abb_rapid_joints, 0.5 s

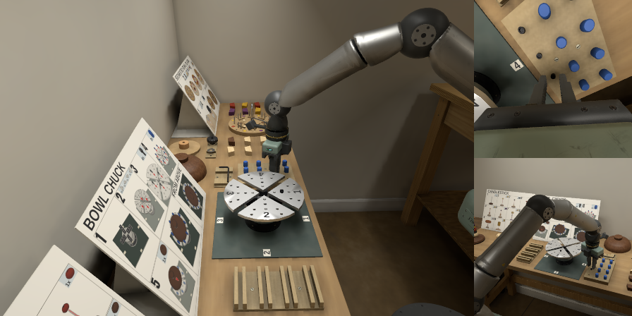R joints 27 50 5 78 -4 52 5, 606 -257 45, 0 0 -100, -44 -90 0, 22. Torso joints 498. Base. Camera 715 541 556, 1 -87 -50, -100 0 -2
MoveAbsJ [27.3,49.8,4.6,78.3,-4.1,52.0,4.6], vmax, fine, tool0;
g_MoveTo 21.6;
Set_torso [498.1];
Set_base [0.0,0.0,0.0];

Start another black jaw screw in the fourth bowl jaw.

MoveAbsJ [28.0,51.0,5.4,78.4,-5.2,50.8,5.4], vmax, fine, tool0;
Set_base [0.1,0.1,0.0];
